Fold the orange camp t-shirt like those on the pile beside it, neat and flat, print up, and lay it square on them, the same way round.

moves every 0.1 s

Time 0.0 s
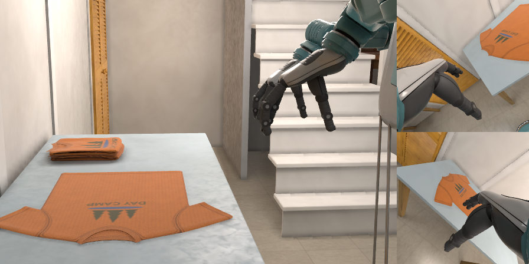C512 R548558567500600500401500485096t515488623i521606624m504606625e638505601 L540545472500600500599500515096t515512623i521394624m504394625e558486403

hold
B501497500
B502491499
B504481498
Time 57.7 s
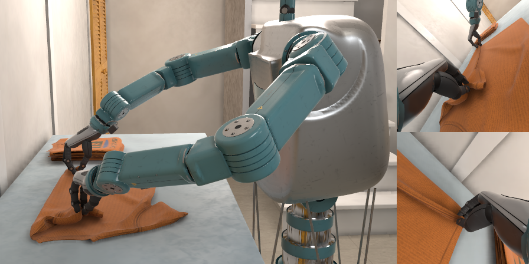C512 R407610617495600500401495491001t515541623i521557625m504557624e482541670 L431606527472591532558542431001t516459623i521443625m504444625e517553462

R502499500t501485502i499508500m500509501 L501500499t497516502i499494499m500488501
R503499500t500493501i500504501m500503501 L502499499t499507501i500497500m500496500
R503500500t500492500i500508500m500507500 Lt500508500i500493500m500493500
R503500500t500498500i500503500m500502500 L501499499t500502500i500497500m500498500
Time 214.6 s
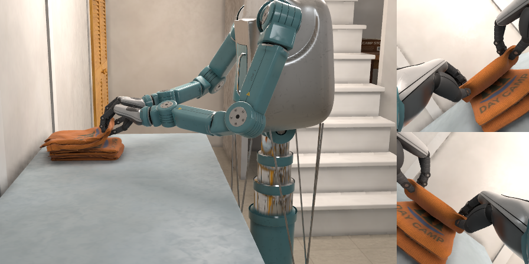C512 R419591699437572471430431484004t516538623i521557626m504558625e509561774 L422591663432571517572569496004t516464623i521445625m504444625e530571609

R509514502 L509515501e511505505
R509514501500500501500 L508514501500500501500e511504506
R508513501500500501500 L508513501e509504504
R507512501 L508511501e506502501
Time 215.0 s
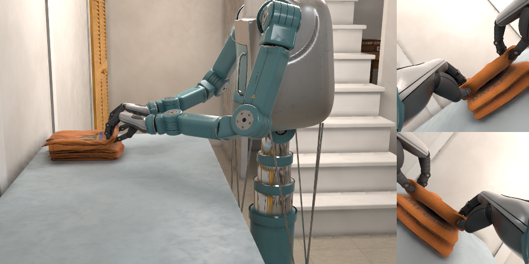C512 R422596699435570471431429484004t516538623i521557626m504558625e514564773 L426596663431570517571570496004t516464623i521445625m504444625e535572611

R506511501 L507511501e504501499
R505508500 L505508501e502500498
R503505500 L503505500e500500498
Rm501496499 Le500500499
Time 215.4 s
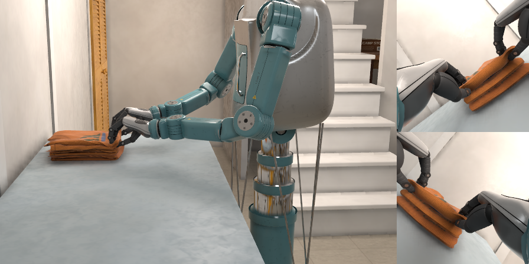C512 R424600699435570471431429484004t516538623i521557626m504558625e516565772 L428600664431570517571570496005t516464623i521445625m504444625e536573611

hold
hold
Rm500495498
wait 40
R501500500m500496498 Lt501490497i500507497
R501499500t500505498i500495498m500498499 L501499500t500494499i500503499m500500499
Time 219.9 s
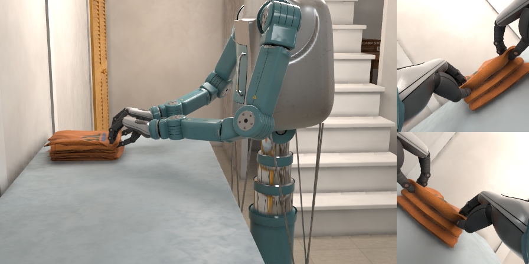C512 R424600699435570471431429484004t516538623i521557625m504557625e516565773 L428600663431570517571570496005t516464623i521445625m504444625e536573611

R502499501500500499500t499496500i500503499m500504499 L502499500t500502500i500495500m500495500
R502498501t499495501i500503500m500503500 L502499500t499504501i500494501
R502499500t499489501i500509500m500509500 L502499500t499510501i500490500m500491501
R502499500t499493501i500505501m500504501 L502498500500500499500t499506501i500494500m500496501
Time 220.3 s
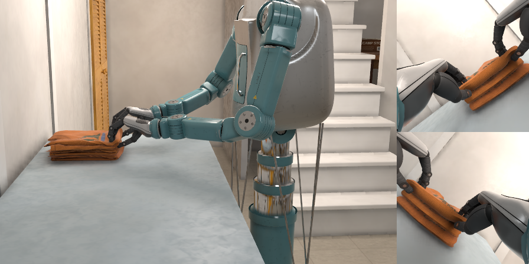C512 R425599699436571471431430484018t515530624i521563625m504564625e516565773 L429599664431571517571570496018t515469624i521436625m504436625e536573610

R502499500500500499500t499491500i500508500m500507500 Lt500510500i500493499m500493500
R502498500t500498500i500502500m500501500 L501499501t500503500i500499500m500499500
R503498500t500495500i500506500m500506500 L503498501500500499500t500506500i500495500m500494500
R504498500501500499500t500499500i500501500m500502500 L505498501t500501500i500498500m500498500
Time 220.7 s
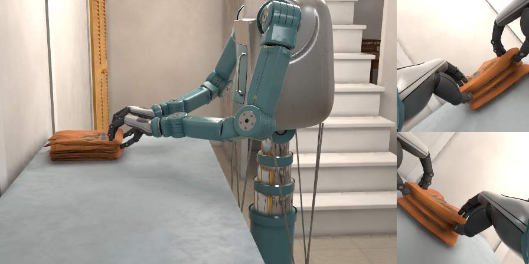C512 R426599699436571471430431484029t515525625i521569626m504569625e517565774 L430599664432572517572569496030t515476625i521431625m504431625e537572610

R505498501t500494500i500506500m500507500 L506498500500500499500t500506500i500493500m500493500
R505497501500500499500t500499500i500501500m500501500 L505498500500500499500t500501500i500498500m500498500
R505498501t500494500i500506500m500506500 L505497501t500506500i500494500m500493500
R505498500500500499500t500498500i500501500m500501500 L505498501500500499500t500502500i500498500m500498500
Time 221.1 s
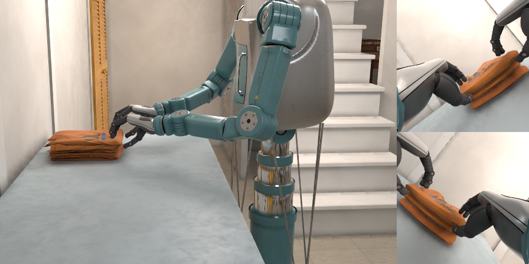C512 R428598700437572471429432484038t515521625i521573626m504574625e517564776 L432598664433572517573568496039t515480625i521426625m504426625e538572608

R505498500501500498500t500493500i500507500m500507500 L505498500500500498500t500507500i500493500m500493500
R506498500t500498500i500501500m500501500 L505497500500500498500t501502500i500499500m500499500
R507496500500500498500t501494500i500506500m500506500 L507496501500500498500t501507500i500494500m500494500
R509495501500500497500t501499500i500501500m500501500 L510495502500500497500t500502500i500499500m500499500
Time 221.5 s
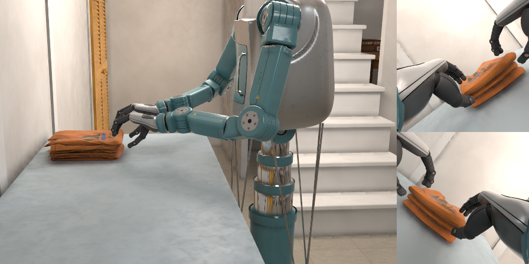C512 R431596700440574472427434483047t515516625i521578626m504578625e518564777 L435597664435574517575566496049t515485625i521421625m504421625e539572606

R510493501501500497500t500494500i500506500m500506500 L511494501500500497500t500505500i500494500m500495500
R511493501501500497500t500498500i500501500m500501500 L510494500500500497500t500501500i500498500m500499500
R511494501501500497500t500494500i500505500m500505500e499494508 L510494501500500497500t500505500i500495500m500496500
R510495501501500497500i500504500e498495507 L510494501500500497500m500497500
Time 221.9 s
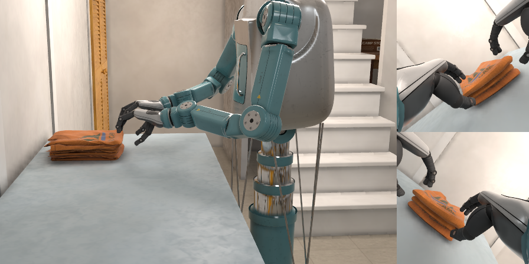C512 R436594700443577473424438482056t515511625i521582626m504582626e518562781 L439594665439577517578563496057t515489625i522417625m504418625e540572604

R506496501e499497504 L507496501t500503500
Re500499502
hold
hold
R498494500500500498500 L498494499500500497500
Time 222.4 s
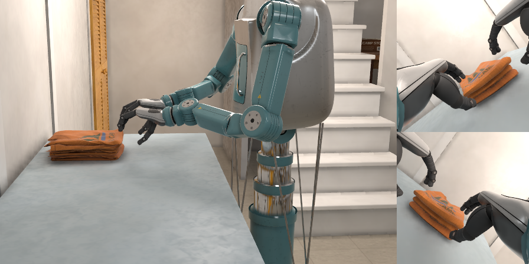C512 R437593700444578473423438482060t515509625i521584626m504584625e518561782 L441594665440578517579562496060t515491625i522415625m504416625e540571603

R498487501501500495500 L497487498500500495500
R497483501502500493500 L496482497499500493500e481491489
R496481501502500492500 L496481497499500492500e478490489
R493479501502500491500 L494480497499500491500
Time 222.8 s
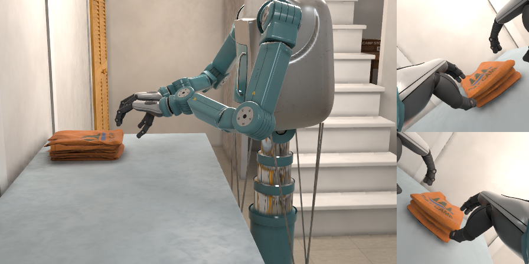C512 R436587701451583475418446481060t515509625i521584626m504584625e512557784 L440587664447583517584554496060t515491625i522415625m504416625e533568599

R492479502502500490500 L492480496500500490500
R490479502502500490500 L490479495500500489500
R489480501502500489500 L489479495500500489500
R487481501503500489500 L487481496499500489500
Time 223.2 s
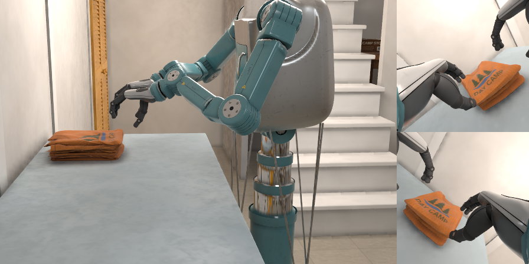C512 R433579702463590477411459480060t515509625i521584626m504584625e503550785 L436579662460590516591541496060t515491625i522415625m504416625e523564598

R485482502503500489500 L485482495499500489500
R483483502503500489500 L482483494499500489500
R481484502502500489500e476479493 L481484495500500489500
R479486501502500490500 L479485494500500489500
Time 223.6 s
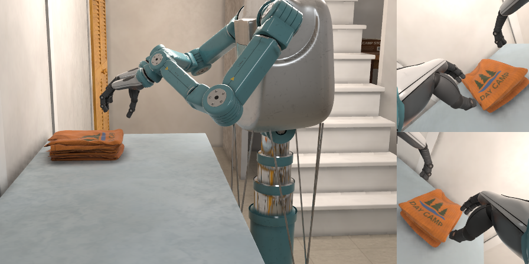C512 R426572703478596481406474478060t515509625i521584626m504584625e493542782 L430572660475596515596526495060t515491625i522415625m504416625e511557599

R478487501502500491500 L479487494500500490500
R478489501502500491500 L479489495500500491500
R479490501502500492500 L480491495499500492500
R482493501502500493500 L482493495499500493500
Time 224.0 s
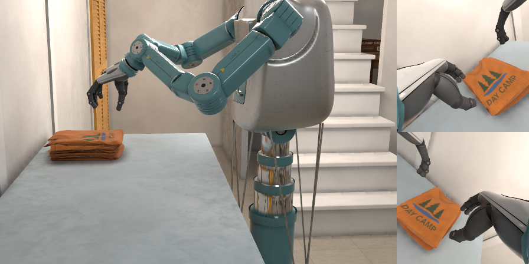C512 R418567703491598484403488478060t515509625i521584626m504584625e485536777 L422568658489598515599512495060t515491625i522415625m504416625e502550603

R485495501501500495500 L485494496500500494500
R491497500500500497500 L491497498
L497499499
hold
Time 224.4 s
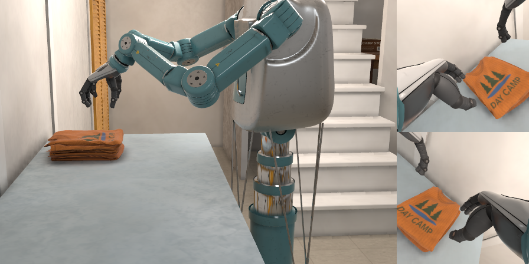C512 R414566703497599485403493478060t515509625i521584626m504584625e483534774 L418566657494599515600507495060t515491625i522415625m504416625e498546605

R500500500
hold
Lt505498500i500497500m500499500
Lt531481499i501484498m500489501
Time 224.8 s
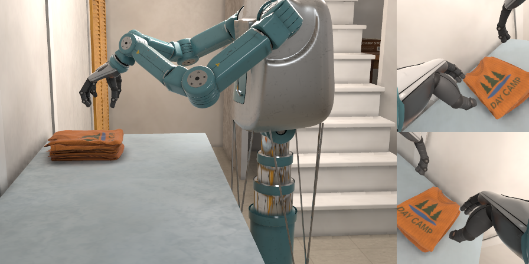C512 R414566703496599485403493478060t515509625i521584626m504584625e483534774 L418566657494599515600507495061t518490625i522414625m504415625e498546604

Lt551457486i503460488m500466499
Lt549436468i504454480m500447488
Lt519428455i504462477m500447478
Lt490442460i502479483m500465478
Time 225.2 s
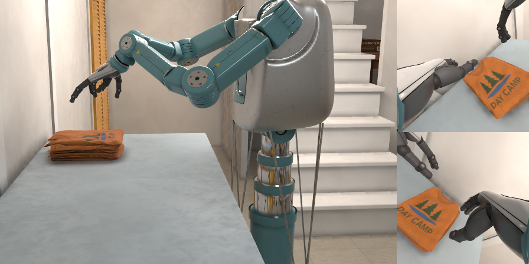C512 R414566703496599485403493478060t515509625i521584626m504584625e483534774 L418566657494599515600507495043t574419589i526364604m504357612e498546604

Lt482466476i501490490
Lt489488492i501495495m501494494
Lt494496499
Rt505502500i500504500m500501500 Lt497499502
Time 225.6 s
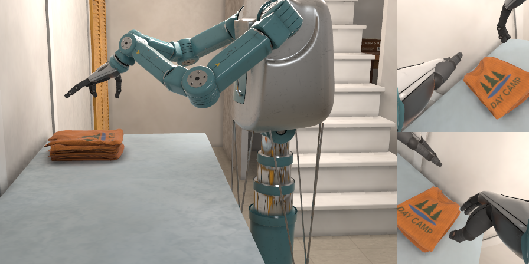C512 R414566704496599485403493478060t515509625i521585626m504584625e483534774 L418566657494599515600507495030t558397574i527356597m505347602e498546604

Rt531519499i501519497m500511501 Lt497499501
Rt551543486i503538488m500534499 Lt499499500
Rt549564468i505547477m500553488
Rt519572455i504538476m501553478 Lt501500499
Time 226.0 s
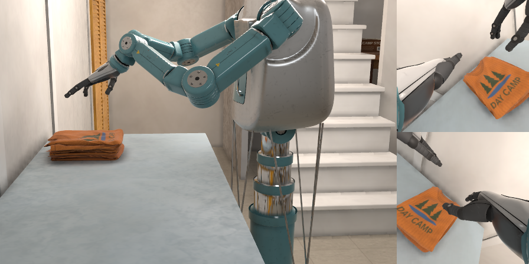C512 R414566704496599485403493478055t572558606i525628610m504628621e483534774 L418566657494599515600507495030t557397574i527356597m505347602e498546604

Rt492557461m501535478
Rt484533477i501510491 Lt499499500
Rt487514490m500506494
Rt493505498
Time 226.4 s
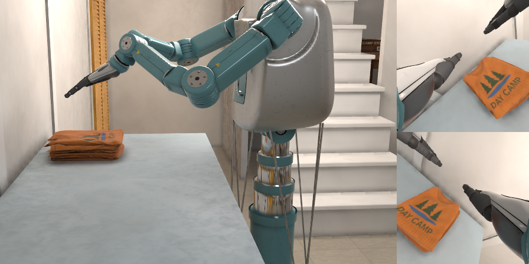C512 R414566703496599485403493478030t559603574i527644597m504653603e483534774 L418566657494599515600507495030t556396574i527356597m505347602e498546604

R498502499500500501500 L498502500500500501500t497499500
R496505497499500503500 L496505501500499503500t496499500
R493509495499500504500 L493509502500499504500t497499500
R492511495498501505500t499500500 L491511502501499506500t501501500
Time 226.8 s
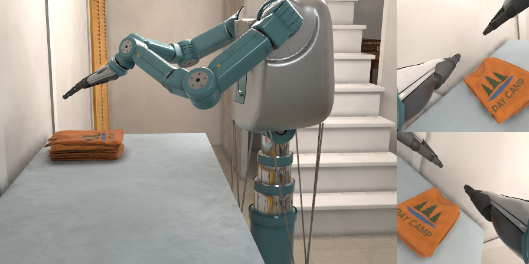C512 R411568702492598484403489478030t556604574i527644597m504653602e483535773 L415569657489598515599511496029t553395574i527356597m505347602e499547605

R491512494498501506500 L490513502501499506500t503501500
R491514494498501507500 L491514502501499507500e505506501
R490515494498501507500 L490515503501499507500e505506501
R490517494497501506500 L490517502501498507500
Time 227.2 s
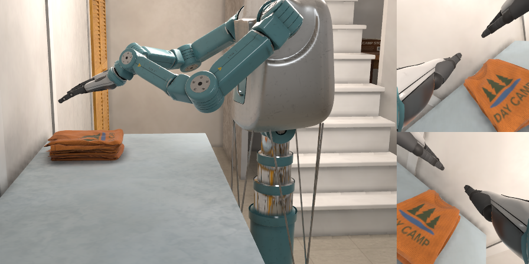C512 R407574699483597481404479480030t555604574i527644597m504653602e485539771 L411575658480597516598521498030t556396574i527356597m505347602e501550606

R490518494497501506500 L490518503501498507500
R490519494498501507500 L489519503501498507500
R491519494498501507500 L490520502501499507500
R491521494498501506500 L490521502501499506500
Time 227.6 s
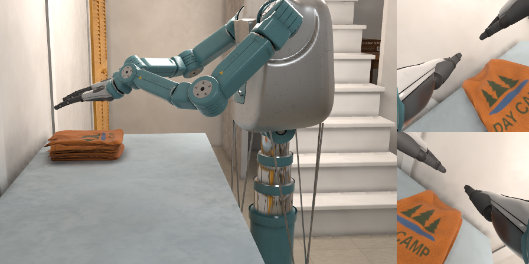C512 R403582697474594478406470482030t555604574i527644597m504653602e487544767 L406583659470594517595530500030t556396574i527356597m505347602e503553609

R491522494498500505500 L491522502501499505500
R491522495498500505500 L491522502501499505500
R492523496498501504500e504509489 L492523501501499505500
R493523497499501504500e503508488 L493523501501499504500
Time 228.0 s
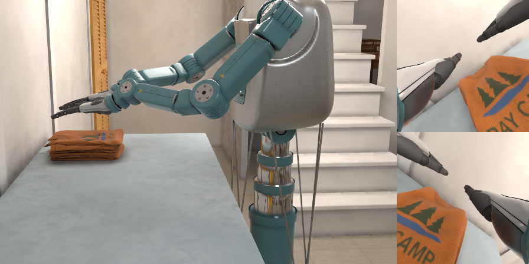C512 R399592695468592476408464483030t555604574i527644597m504653602e488549762 L402592660464592518593536502030t556396574i527356597m505347602e505556613

R494523497499500503500 L494523501500499503500
R495523497499500503500 L495522501500499503500
R496522498 L496522500
R497521499 L496521500
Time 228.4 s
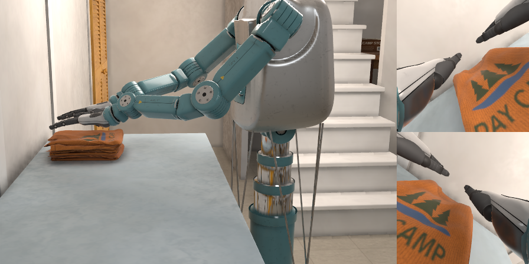C512 R397601694465590475409461484030t555604574i527644597m504653602e490552757 L400601660461590517592539503030t556396574i527356597m505347602e505557618

R497521499 L496520500500500501500
R497520500 L497520500
R498519499 L498520500
R499518500 L499518499
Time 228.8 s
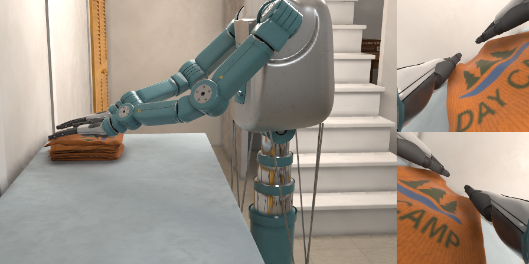C512 R396609693465590475410461484030t555604574i527644597m504653602e490554751 L399610660460590518592540503030t556396574i527356597m505347602e504557623

R499517500 L499516500
R499514500 L500514500e496496509
R500510500 L500510500e496496506
L500505499e498498502
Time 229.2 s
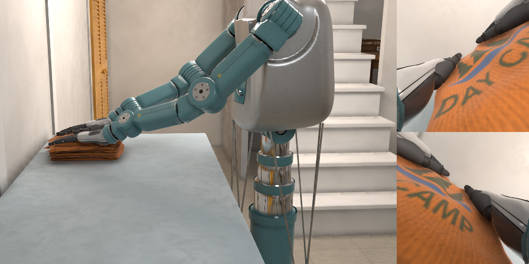C512 R395615693465590475410461484030t555604574i527644597m504653602e491555746 L399615660460590518592540503030t556396574i527356597m505347602e503555627

R500502500
hold
L500500500m499500500
hold
L500501500
R500502500 L500502500
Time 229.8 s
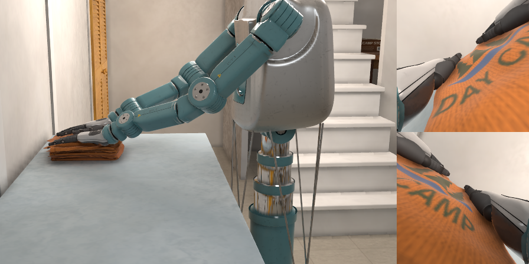C512 R395615693465590475410460484030t555604574i527644597m504654602e491555746 L399615660460590517592540503030t556396574i527356597m504346602e503555627

R500503500 L500503500
R500504500 L500504500e497497501
R500504500 L500503500e497497500
L500502500e498498500
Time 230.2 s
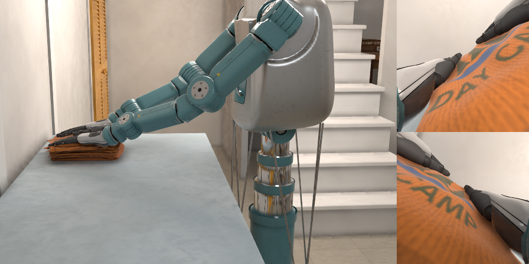C512 R395616693465590475410460484030t555604574i527644597m504654601e491555744 L399616660460590517592540503030t556396574i527356597m504346601e502555627

Lm500501501
hold
Ri500500499m500499501
R500501500500500500500 L500501500
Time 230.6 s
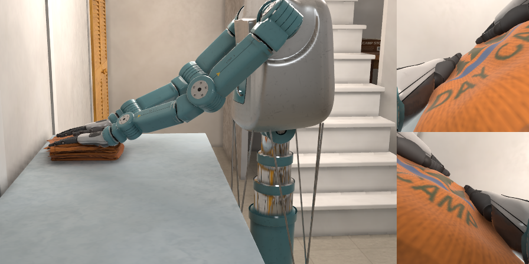C512 R395616693465590475410460484030t555604574i527644597m504654601e491555744 L399616660460590517592540503030t556396574i527356597m504346601e502555627

R500499501m500498501 L500499500m500502502
R500493500 L499494500
R500488500 L499488500
R500484500i500500501 L500484500
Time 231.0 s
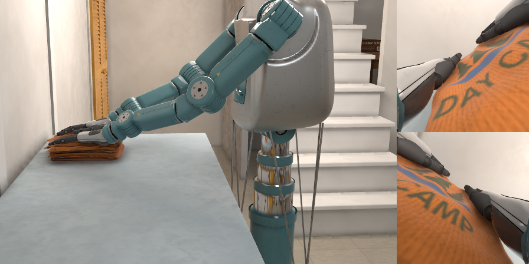C512 R395614693465590475410460484029t555604574i527644596m504652602e491555746 L399614660460590517592540503029t556396574i527356597m504348603e502555625

R501483500m500500501 L501483499m500499499
R503483500 L504484500
R508484501i501500500m500501500 L508484501
R515486501i500499500e506503521 L515486502
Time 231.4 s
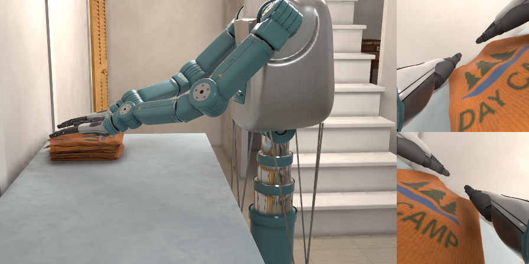C512 R397607694465590475410460484029t555604574i527644597m504653603e492555753 L400607660460590517592540503030t556396574i527356597m504347602e504556619

R520489502e510505522 L520489502
R522495503e513507519 L523495503
R523498504500501501500e515509515 L523498504
R523500504501501501500 L524500505499500501500
